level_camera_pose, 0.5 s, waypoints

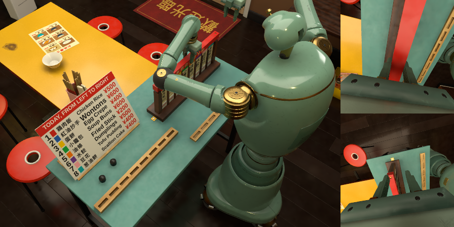R 308 994 1346, 0 100 0, 78 0 -62, 44. L 95 1102 1153, -1 100 -1, 77 0 -63, 29. Base. Camera 2119, 0 80 60, 100 -1 0
R577749587500600500578500438044 L524776538499600499577500437029 B500500500

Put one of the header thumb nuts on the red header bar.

R577748586 L524779538499600500577500437052
